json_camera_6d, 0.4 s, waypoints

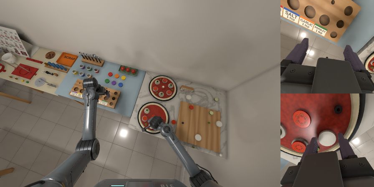R 102 266 867, 0 37 93, 62 73 -29, 54. L -303 18 828, 0 37 93, 100 0 0, 94. Base. Head 0 68. Camera 1781, 0 -37 -93
{"right": {"position": [0.102, 0.266, 0.867], "rotation": [0.787, -0.571, 0.233, 0.617, 0.731, -0.292], "gripper": 0.054}, "left": {"position": [-0.303, 0.018, 0.828], "rotation": [0.000, -0.928, 0.374, 1.000, 0.000, 0.000], "gripper": 0.094}, "base": [0.000, 0.000, 0.000], "head": [0.000, 1.188]}

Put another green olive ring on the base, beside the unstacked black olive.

{"right": {"position": [0.247, 0.247, 0.838], "rotation": [0.927, -0.347, 0.142, 0.375, 0.861, -0.344], "gripper": 0.026}, "left": {"position": [-0.303, 0.018, 0.828], "rotation": [0.000, -0.928, 0.374, 1.000, 0.000, 0.000], "gripper": 0.094}, "base": [0.000, 0.000, 0.000], "head": [0.000, 1.187]}
